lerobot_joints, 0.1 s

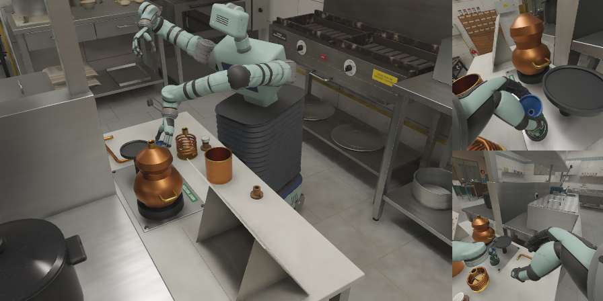R joints 124 107 -64 121 -91 72 -123, 498 -218 381, 11 66 -74, 99 -17 -1, 46, tips 13 10 105, 18 69 105, 3 68 105. L joints 125 31 -104 80 -141 98 -47, 687 28 109, 48 -24 -84, -33 -94 8, 43, tips 13 -10 105, 18 -66 106, 4 -65 105. Torso joints 93. Base. Camera 1494 1121 927, -62 -57 -54, -66 75 -3
{"right_j1.pos": 124.0, "right_j2.pos": 106.5, "right_j3.pos": -64.1, "right_j4.pos": 121.0, "right_j5.pos": -91.2, "right_j6.pos": 71.7, "right_j7.pos": -123.4, "right_grip.pos": 57, "right_thumb_x.pos": 12.6, "right_thumb_y.pos": 9.6, "right_thumb_z.pos": 104.6, "right_index_x.pos": 18.0, "right_index_y.pos": 68.6, "right_index_z.pos": 105.0, "right_middle_x.pos": 3.0, "right_middle_y.pos": 68.4, "right_middle_z.pos": 105.2, "left_j1.pos": 124.9, "left_j2.pos": 30.7, "left_j3.pos": -103.7, "left_j4.pos": 80.1, "left_j5.pos": -140.6, "left_j6.pos": 97.7, "left_j7.pos": -46.6, "left_grip.pos": 53, "left_thumb_x.pos": 13.2, "left_thumb_y.pos": -9.9, "left_thumb_z.pos": 104.6, "left_index_x.pos": 18.2, "left_index_y.pos": -66.2, "left_index_z.pos": 105.5, "left_middle_x.pos": 3.6, "left_middle_y.pos": -64.9, "left_middle_z.pos": 104.9, "t1.pos": 93.0, "forward.pos": 0.0, "left.pos": 0.0, "turn_left.pos": 0.0}

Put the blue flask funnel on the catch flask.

{"right_j1.pos": 124.0, "right_j2.pos": 106.5, "right_j3.pos": -64.1, "right_j4.pos": 121.1, "right_j5.pos": -91.2, "right_j6.pos": 71.7, "right_j7.pos": -123.4, "right_grip.pos": 58, "right_thumb_x.pos": 12.6, "right_thumb_y.pos": 9.6, "right_thumb_z.pos": 104.6, "right_index_x.pos": 18.0, "right_index_y.pos": 68.6, "right_index_z.pos": 105.0, "right_middle_x.pos": 3.0, "right_middle_y.pos": 68.4, "right_middle_z.pos": 105.2, "left_j1.pos": 124.9, "left_j2.pos": 30.7, "left_j3.pos": -103.7, "left_j4.pos": 80.1, "left_j5.pos": -140.6, "left_j6.pos": 97.7, "left_j7.pos": -46.6, "left_grip.pos": 67, "left_thumb_x.pos": 13.2, "left_thumb_y.pos": -2.9, "left_thumb_z.pos": 104.6, "left_index_x.pos": 18.2, "left_index_y.pos": -73.8, "left_index_z.pos": 105.5, "left_middle_x.pos": 3.6, "left_middle_y.pos": -73.4, "left_middle_z.pos": 104.9, "t1.pos": 93.0, "forward.pos": -0.1, "left.pos": -0.2, "turn_left.pos": 0.0}
